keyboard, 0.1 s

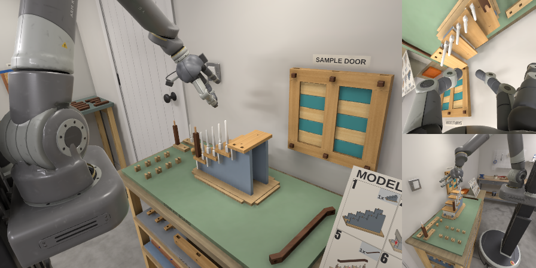R 12 284 941, 50 87 4, 4 -8 100, 29, tips 0 -27 176, 30 123 158, 0 25 178, -30 123 158. Base. Camera 647, -4 41 91, 99 11 0

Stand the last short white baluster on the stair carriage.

> a9 f12 w23 q2 index 0 1 -1 ring 0 1 -1
